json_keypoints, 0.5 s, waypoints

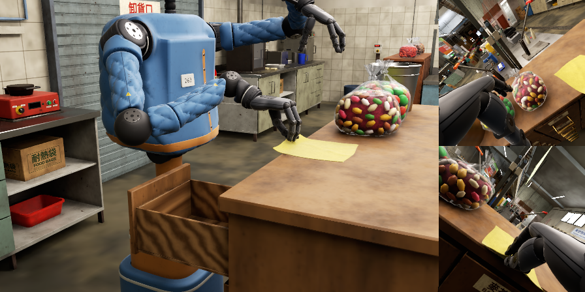R 534 -170 1057, 44 0 -90, 90 0 44, 0, tips 16 36 124, 24 51 125, 6 49 126, -13 48 121. L 515 107 1274, 0 0 -100, -100 0 0, 96, tips 17 13 122, 29 -106 123, 6 -107 125, -18 -107 121. Camera 919 -1270 1328, -47 85 -25, 88 48 -1
{"right": {"points": [481.2, -170.2, 1164.7, 524.8, -170.0, 1052.5, 542.8, -170.0, 1061.3], "thumb": [16.5, 36.5, 124.4], "index": [23.8, 50.6, 125.0], "middle": [5.6, 49.2, 125.6], "ring": [-12.6, 47.6, 121.3]}, "left": {"points": [515.4, 106.7, 1393.6, 457.2, 106.8, 1273.7, 573.2, 106.8, 1273.5], "thumb": [16.9, 12.6, 122.0], "index": [29.1, -106.0, 123.5], "middle": [5.6, -106.9, 124.6], "ring": [-18.0, -107.0, 121.0]}}

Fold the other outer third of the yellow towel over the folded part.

{"right": {"points": [532.2, -170.3, 1185.7, 532.4, -169.6, 1065.2, 552.3, -169.6, 1066.9], "thumb": [18.2, 53.4, 119.1], "index": [22.7, 41.3, 120.8], "middle": [5.6, 44.5, 122.9], "ring": [-13.0, 47.3, 121.2]}, "left": {"points": [515.1, 106.9, 1393.0, 457.0, 107.0, 1273.1, 573.0, 107.0, 1273.0]}}
